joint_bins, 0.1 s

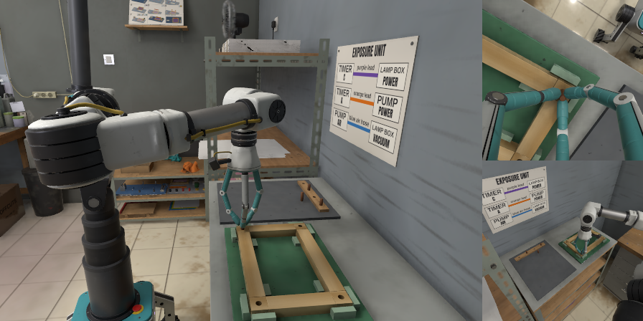R joints 130 85 -119 111 -86 95 124, 411 -407 930, -1 0 -100, 16 99 0, 5, tips 0 -9 199, 8 4 199, -8 4 199. Torso joints 286. Base. Camera 229 -1053 1307, 25 92 -30, 96 -26 1

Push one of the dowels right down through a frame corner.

127 128 128 128 127 127 128 0 128 128 128 128 128 128 128 128 128 128 128 128 128
